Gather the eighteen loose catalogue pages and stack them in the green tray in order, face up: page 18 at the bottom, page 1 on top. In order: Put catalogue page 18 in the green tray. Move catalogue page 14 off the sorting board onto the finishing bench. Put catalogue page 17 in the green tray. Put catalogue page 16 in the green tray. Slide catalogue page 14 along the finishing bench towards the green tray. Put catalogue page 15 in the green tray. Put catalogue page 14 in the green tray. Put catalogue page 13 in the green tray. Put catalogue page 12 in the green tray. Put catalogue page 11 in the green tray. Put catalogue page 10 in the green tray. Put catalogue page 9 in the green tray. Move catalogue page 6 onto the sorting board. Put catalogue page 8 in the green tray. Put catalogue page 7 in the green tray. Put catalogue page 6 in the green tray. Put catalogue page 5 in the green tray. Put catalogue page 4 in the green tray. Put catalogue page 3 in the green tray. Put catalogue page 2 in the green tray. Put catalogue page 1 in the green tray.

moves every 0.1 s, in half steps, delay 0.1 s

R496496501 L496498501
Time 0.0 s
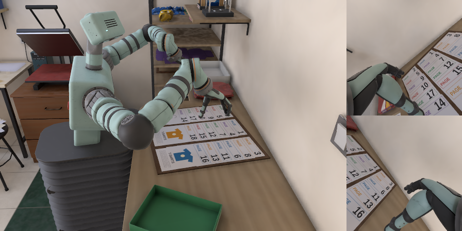C530 R534623467500600500597500526081t513490603i518589604m503590605e473599400 L513626556500600500403500474081t513510603i518411604m503410605e464587621

Rm500499500
Ri498500500m500484499
Ri496500500m500463488
Ri496500500m501453468
Ri497500500m502465463
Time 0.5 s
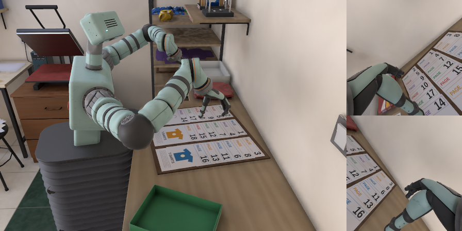C530 R534623467500600500597500526073t513490603i515589604m503562599e473599400 L512626556500600500403500474081t513510603i518411604m503410605e464587621

hold
Rm501496488
Rm500498494
Rm500500496
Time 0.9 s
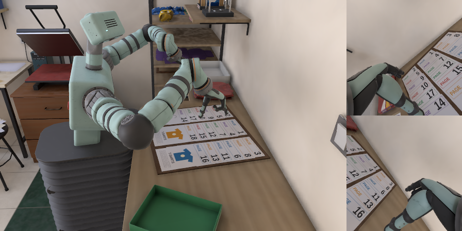C530 R534623467500600500597500526061t513490603i513589604m505537566e473599400 L513626556500600500403500474081t513510603i518411604m503410605e464587621

R496492501m500500497 L496490501e497492499
R496480501e500484500 L496478501e486464496
R494464500499500498500e498470501 L494466502499500498500e479442494
R494452500e498462501 L494454500e477434493
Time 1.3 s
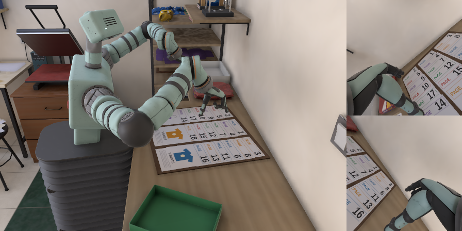C530 R534619467500600500597500526061t513489603i513589604m505537563e472595400 L513622556500600500403500474081t513510603i518411604m503410605e461579620

R494446500e501458504 L494446500e478434490
R496448501e504462505 L497446503e482440491
R499450503e504462505 L499450504e485446492
R501454502e501460504 L501454502e487448492
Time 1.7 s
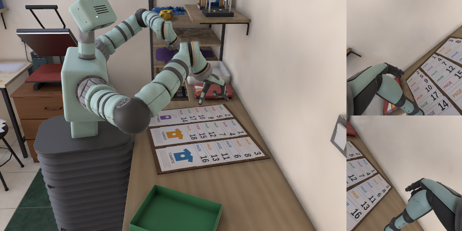C530 R533609467500600500597500526061t513489603i513589604m505537562e472588401 L512611556501600500403501474081t513510603i518411604m503410605e457567618

R499458503e501462502 L499458503e489452491
R497458503e501462504 L496460501e489454493
R499460503e501464504 L496460501e491456492
R499460503e501464502 L499462503e494458494
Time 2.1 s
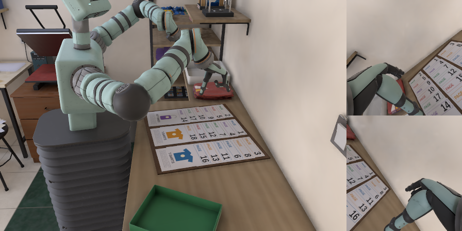C530 R533599467500600500597500526061t513489603i513589604m505537562e471576402 L512601556500600500403500474081t513510603i518411604m503410605e453553616

R499458503e499462503 L499460503e494456494
R499460503e499460503 L499462503e494454494
R499470503e498460501 L498470501e496458493
R498482501e498474501 L499482503500500500500e498472494
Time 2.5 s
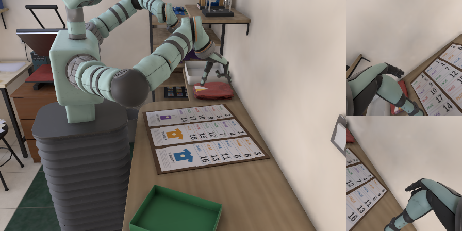C530 R534592467500600500597500526061t513489603i513589604m505537562e471569402 L512594556500600500403500474081t513510603i518411604m503410605e452545615

Re501492502 Le499490498
hold
R499496503500500500500
hold
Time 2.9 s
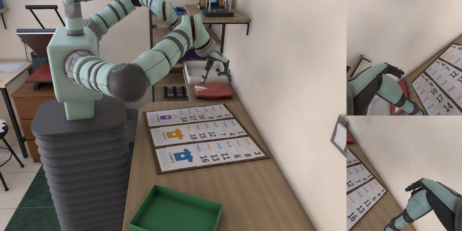C530 R534591467500600500597500526061t513489603i513589604m505537562e471566402 L513593556500600500403500474081t513510603i518411604m503410605e452542615

hold
B498501502
B491503508
B479507517
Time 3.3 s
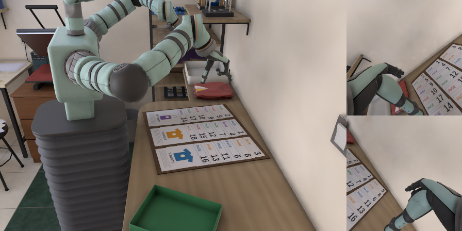C530 R534591468500600500597500526061t513489603i513589604m505537562e470566402 L512593557500600500404500474081t513510603i518411604m503410605e451541615

B466512527
B456515536
B449517542
B444518545
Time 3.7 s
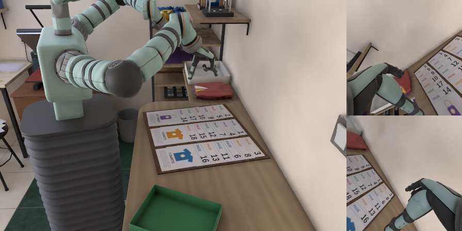C530 R517590484500600500593500537061t513489603i513589604m505537562e462565411 L486593570500600500407500463081t513510603i518411604m503410605e418541621

B442518547
B444518546
B449517542
B456514537
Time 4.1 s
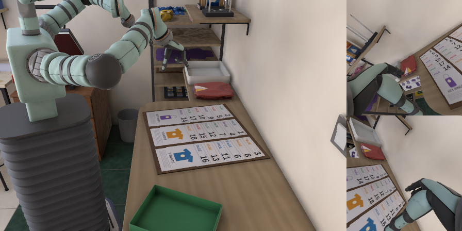C530 R497590499500600500588500548061t513489603i513589604m505537562e453566419 L455593580500600500412500452081t513510603i518411604m503410605e387541622

B465511529
B476508520
B488504510
hold
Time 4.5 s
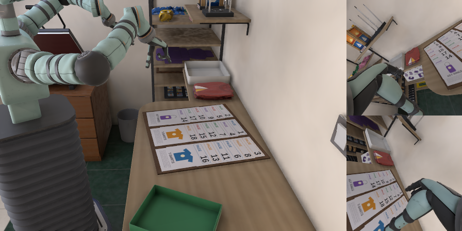C530 R482590507501600500584499555061t513489603i513589604m505537562e445566425 L434593585501600500416501445081t513510603i518411604m503410605e361542621

hold
hold
hold
hold
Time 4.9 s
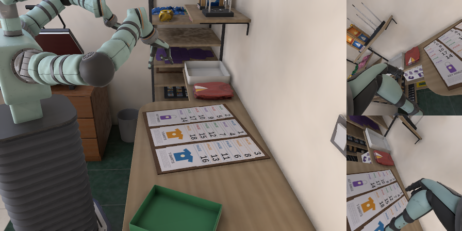C530 R486591507500600500584500555061t513489603i513589604m505537562e445566425 L437594585500600500416500445081t513510603i518411604m503410605e360542621

hold
hold
hold
hold
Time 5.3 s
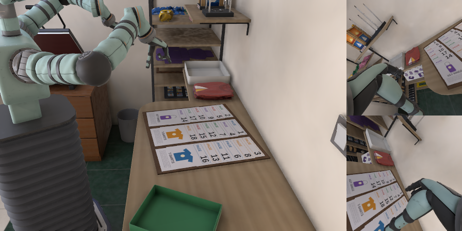C530 R483590507500600500584500555061t513489603i513589604m505537562e445566425 L435593585500600500416500445081t513510603i518411604m503410605e359541621

hold
R494500506503496501500
R485504518506488504500
R478510535509478508500
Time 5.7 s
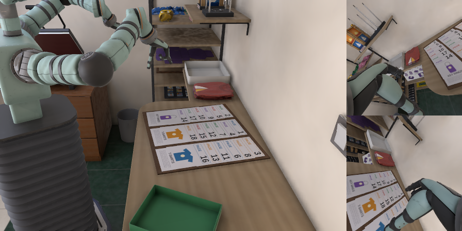C530 R483592509498600502581500558061t513489603i513589604m505537562e445567425 L436593585500600500416500445081t513510603i518411604m503410605e359541621

R474518549514470510500e513518513
R472522562523464511500e513522513
R468520574531458511500e513526513
R466514583540454508500e516534518
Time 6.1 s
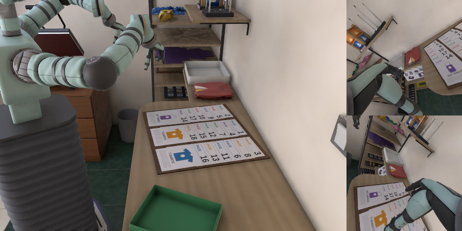C530 R477596523488598516563495578061t513489603i513589604m505537562e448571428 L436593585500600500416500445081t513510603i518411604m503410605e359542621

R468506587550456504500e518546522
R474496587559462499500e516550522
R488490584566472495500e514554523
R506482576570488489500e509558522
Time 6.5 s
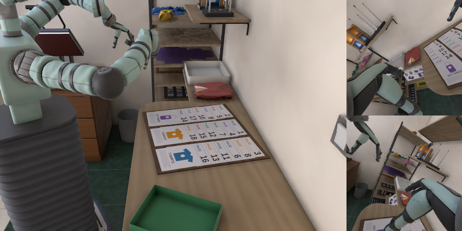C530 R472597541479587545540466585061t513489603i513589604m505537562e451579432 L436593585500600500416500445081t513510603i518411604m503410605e359542621

R527486563570506483500e508564523
R553492546565524480500e503568522
R574504526557540481500
R589522506545556483500e495568523
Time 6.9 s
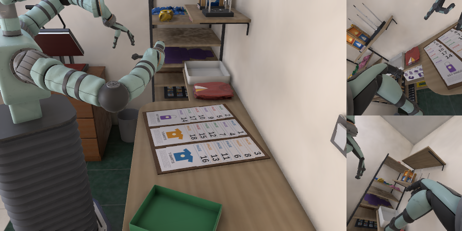C530 R482594554494557582539425554061t513489603i513589604m505537562e452592436 L436593585500600500416500445081t513510603i518411604m503410605e359541621

R594546486530568488500e492564520
R596572466513576494500e487566519
R587592452498576501500e485560520
R572606443485574507500e485554518
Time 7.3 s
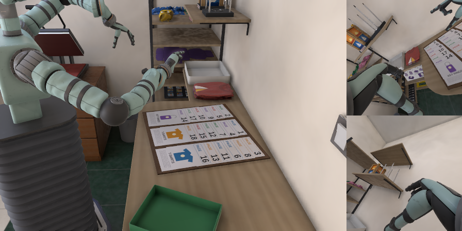C530 R504606549541541582550415517061t513489603i513589604m505537562e450606440 L436593585500600500416500445081t513510603i518411604m503410605e359541621

R551614437477568512500e484550516
R531614435472558518500e484544514
R516604440473548520500e483538512
R504590448475538519500e485530511
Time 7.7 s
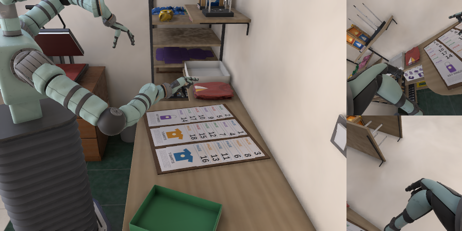C530 R516631535566558548563423505061t513489603i513589604m505537562e446617443 L436593585500600500416500445081t513510603i518411604m503410605e359541621

R495570460478528518500e489522510
R493546473483518512500e494516508
R493522485490510508500
R496506495
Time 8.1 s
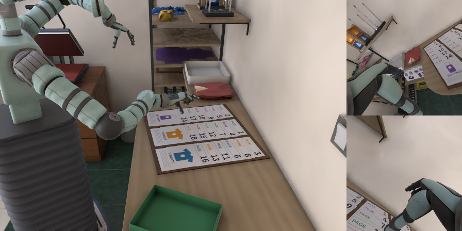C530 R516646526566570526572431503061t513489603i513589604m505537562e444622444 L436593585500600500416500445081t513510603i518411604m503410605e359541621

hold
hold
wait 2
R496494499
R496492499
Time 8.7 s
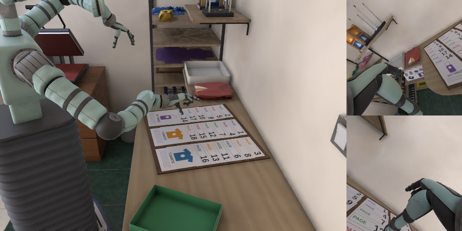C530 R516646526566571525573431503061t513489603i513589604m505537562e444622444 L436593585500600500416500445081t513510603i518411604m503410605e359541621

R496492501
R496494501
hold
hold
R505510503t500501500i500499500
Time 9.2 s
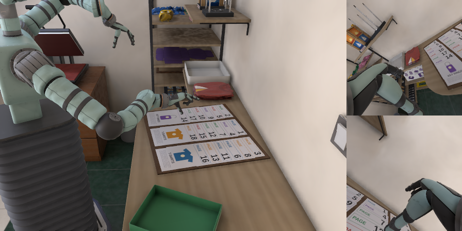C530 R515646526566571525573432502061t513489603i513589604m505537562e444622444 L436593585500600500416500445081t513510603i518411604m503410605e359541621

R513524506t500507501i500493501
R517534507t500512501i500488501
R520540508t500515501i500485501
R517542507499498498500t500513500i500486500
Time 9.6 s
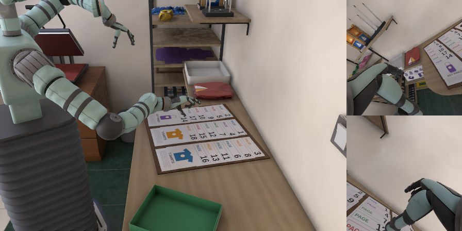C530 R518651527566571525573432502051t513496604i513582605m505537562e443624447 L436593585500600500416500445081t513510603i518411604m503410605e359541621

R515542506t500512500i500487500
R513544506t500505500i500496500
R512544504t501516498i501486498m500500498
R509544501t500503500i500497500m500500499
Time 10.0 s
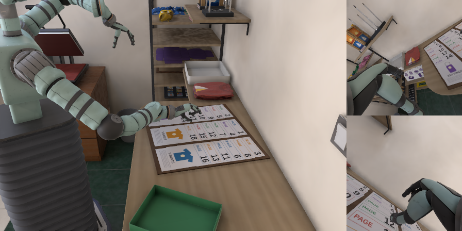C530 R523663528566571525572431503028t513511605i513566605m505537562e442629454 L436593585500600500416500445081t513510603i518411604m503410605e359541621

R505544503t500502500m500500501
R503534501i499504501m500500501
R500520500
R498508501
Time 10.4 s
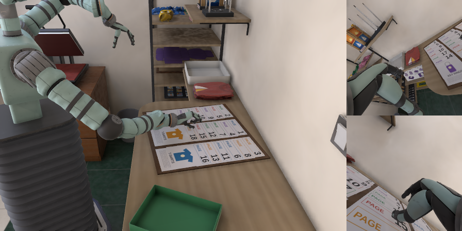C530 R525672529566570526572431503022t513515604i513563605m505537562e440632458 L436593585500600500416500445081t513510603i518411604m503410605e359541621

hold
hold
R497496499
R497500499
R498506501
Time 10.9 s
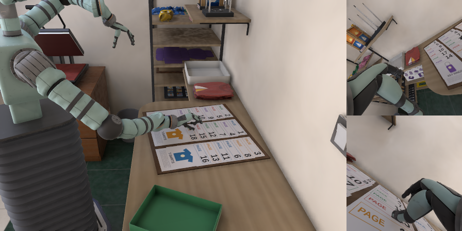C530 R525674529566571525572431503023t513515604i513564605m505537562e440632459 L436593585500600500416500445081t513510603i518411604m503410605e359541621

R498508501
R498506501
R497506499
R497506499
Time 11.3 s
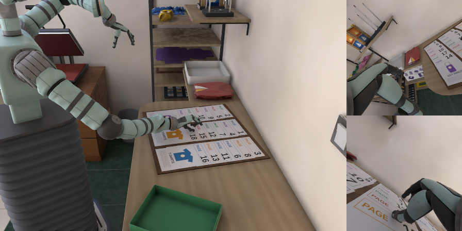C530 R525676529566571526572431503023t513515604i513564605m505537562e440633460 L436593585500600500416500445081t513510603i518411604m503410605e359541621

R497508499
R498496501
Rt499495501
R500496500
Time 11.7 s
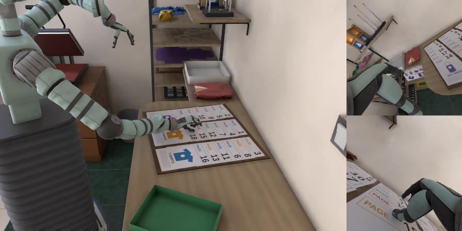C530 R525676529566571525572431503021t513517604i513564605m505537562e439633461 L436593585500600500416500445081t513510603i518411604m503410605e359541621

hold
hold
Rt499497500
hold
